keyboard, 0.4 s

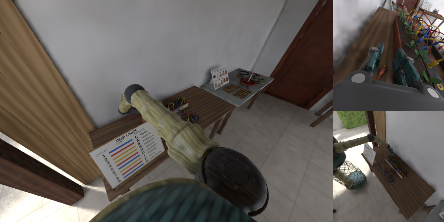R -219 761 880, 77 40 50, 54 0 -84, 34. Base. Head -45 42. Camera 859, 0 67 75, 100 0 0

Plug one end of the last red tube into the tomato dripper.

> d1 f13
